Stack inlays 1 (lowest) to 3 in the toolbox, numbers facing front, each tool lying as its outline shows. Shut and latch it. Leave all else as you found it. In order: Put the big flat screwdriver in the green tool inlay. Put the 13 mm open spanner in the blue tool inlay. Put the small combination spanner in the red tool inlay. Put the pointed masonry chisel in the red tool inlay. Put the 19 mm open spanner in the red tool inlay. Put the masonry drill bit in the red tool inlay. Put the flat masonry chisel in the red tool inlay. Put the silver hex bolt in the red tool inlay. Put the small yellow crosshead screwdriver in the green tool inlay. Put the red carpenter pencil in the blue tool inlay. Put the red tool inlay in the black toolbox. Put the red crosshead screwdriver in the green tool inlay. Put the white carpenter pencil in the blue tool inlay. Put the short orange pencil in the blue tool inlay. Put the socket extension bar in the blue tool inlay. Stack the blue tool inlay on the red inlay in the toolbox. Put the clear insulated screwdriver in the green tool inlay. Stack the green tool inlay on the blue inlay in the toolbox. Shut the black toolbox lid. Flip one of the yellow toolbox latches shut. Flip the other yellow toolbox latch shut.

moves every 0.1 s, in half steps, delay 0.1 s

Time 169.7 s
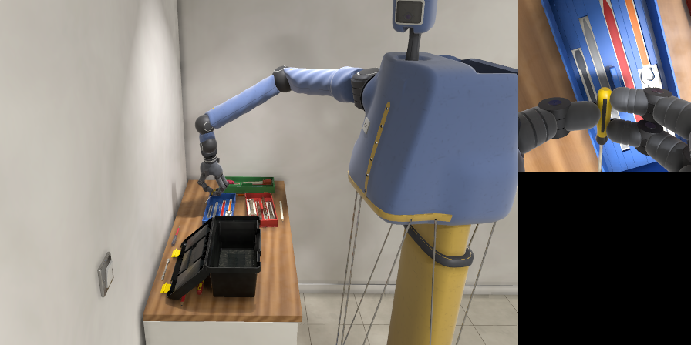C523 R451736748508599515588500452006t500485658i515514660m485513660e534602771

R541496592509550493500
R541496590509550493500
R541498592507550493500
R541498592506550491500e494506497
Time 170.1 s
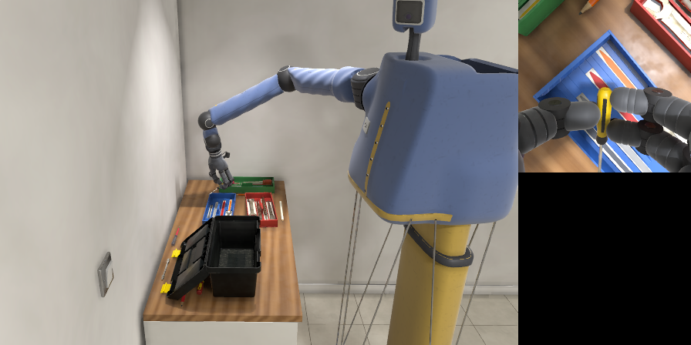C523 R460736769519597515563500422006t500485658i515514660m485513660e539602773

R541496594506550491500e489508494
R541496594506550491500e486502489
R541500592506548491500e468498482
R538506588504546490500e452502474
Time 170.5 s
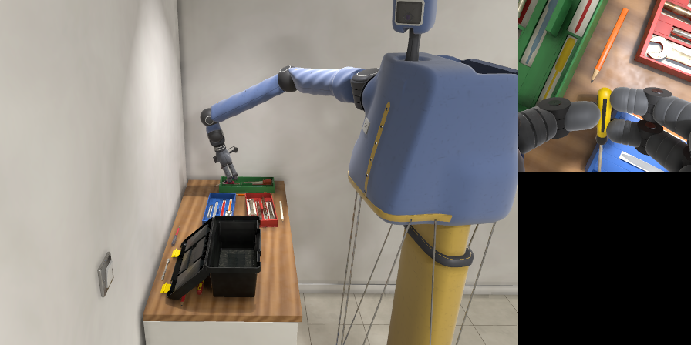C523 R468737788529595510533499406006t500485658i515514660m485513660e538602773

R535512579503542492500e450514471
R524518553503528494500e457524468
R514524525503512496500
R505516505502504500500
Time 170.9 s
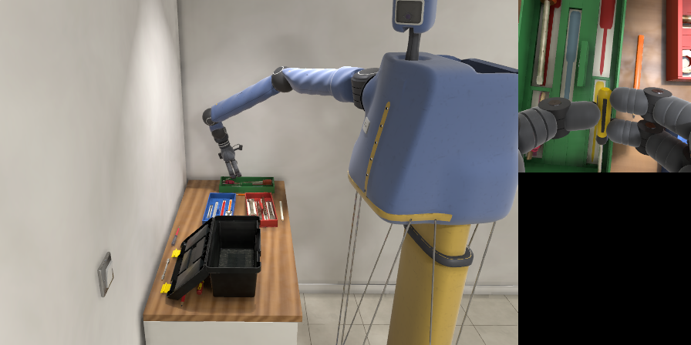C523 R475741805537593500501500400006t500485658i515514660m485513660e530604768

R504502499
hold
hold
hold
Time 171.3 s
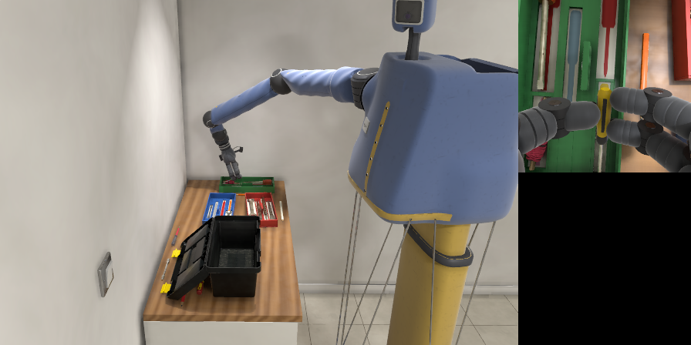C523 R476743806537593500500500400006t500485658i515514660m485513660e530604768

hold
hold
R503494496
hold
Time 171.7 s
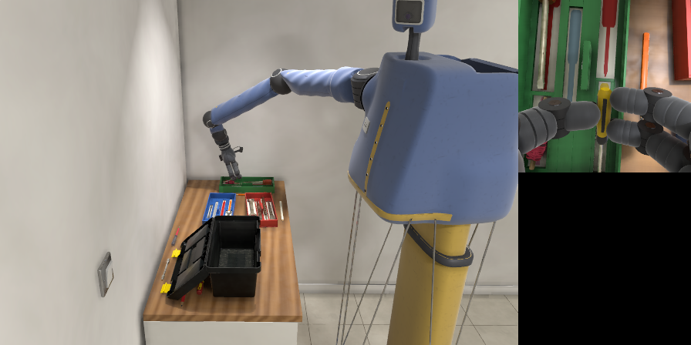C523 R476743806537593501501500400006t500485658i515514660m485513660e530604768

hold
hold
R505510497
R507522497
R507526497
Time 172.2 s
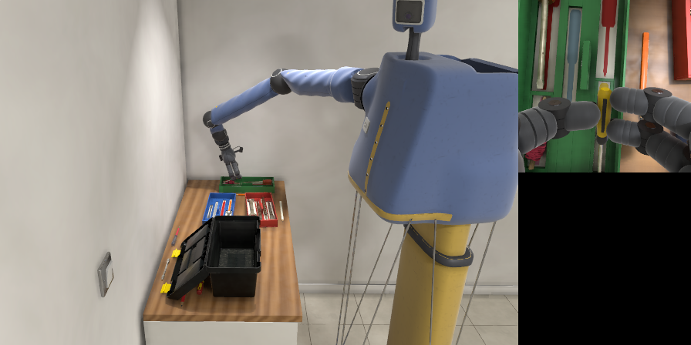C523 R476745806537593501501500400006t500485658i515514660m485513660e529606768

R503524496t500504499i500495497m500496497
R501520496
R503516496
R503508496
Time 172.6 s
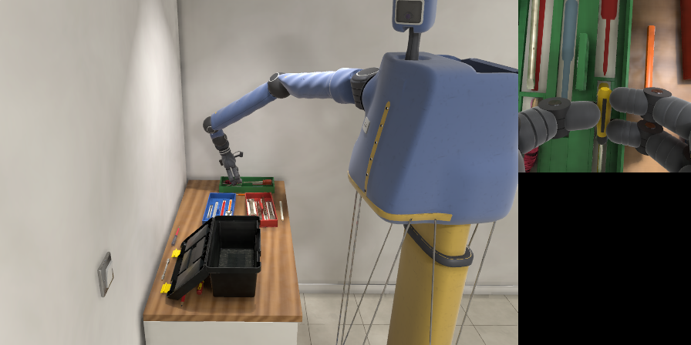C523 R476751805537593501501500400006t500484659i515513659m485512659e527609766

hold
hold
hold
hold
Rt500503498i500497499m500498499
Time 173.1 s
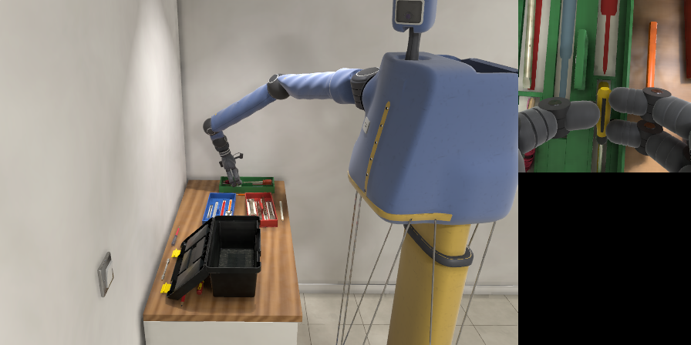C523 R476752805537593501501500400005t500484659i515513659m485512659e527610765

Rt500502499i500498500m500499500
Rt500501500i500499500
Rt500499500i500501500m500501500
Rt500498500i500502500m500502500
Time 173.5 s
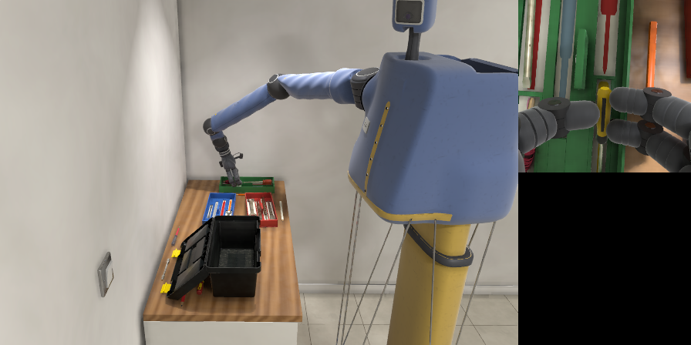C523 R476752805537593501501500400006t500484659i515513660m485513660e527610765

Rt500497499i500503499m500504499
Rt500496500i500504500m500505500
Ri500504500
Rm500503501
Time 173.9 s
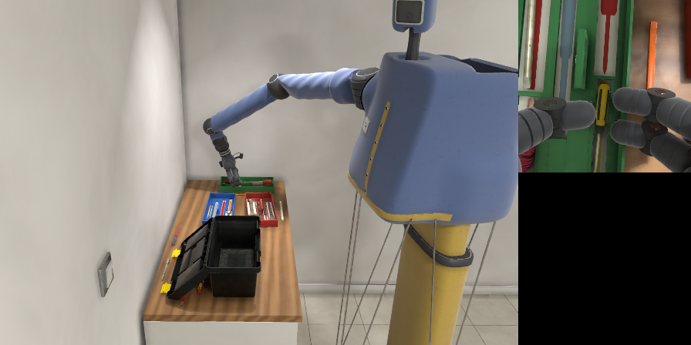C523 R476752805537593501501500400015t500480659i515517660m485517659e527610765

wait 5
R504496499
hold
R505494497
hold
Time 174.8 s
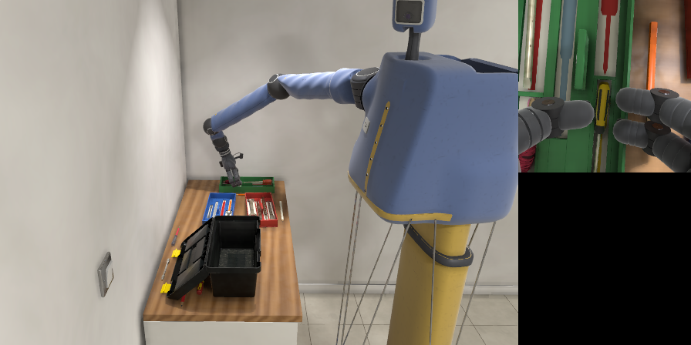C523 R476751805537593501501500400017t500479659i515519660m485519660e527610766

hold
R500474498500500502500
R496454497501500506500t500497499i500504500m500504500
R487452496499500516500t500488501i500512500m500512500
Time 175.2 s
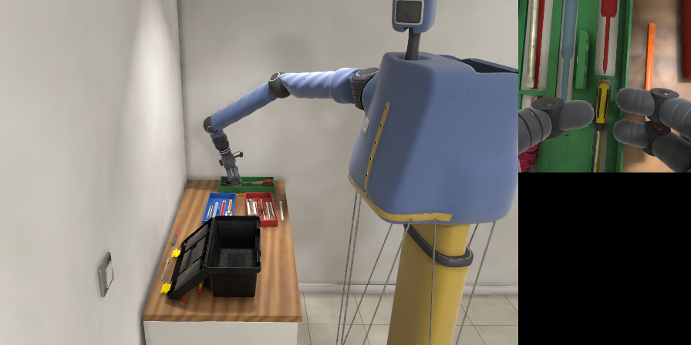C523 R475748805536593501501501400017t500479659i515519660m485519660e529608767

R477462494498500526500
R476472496500500524500t500492500
R482480497499500518500
Rt500500499
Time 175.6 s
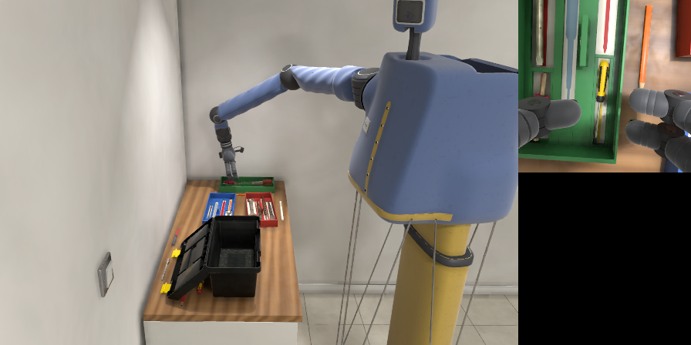C523 R469741805519598501501501400040t500468659i515530660m485530660e543600776

R498494498
R501496496
hold
R504492499t500505500i500496500m500496500
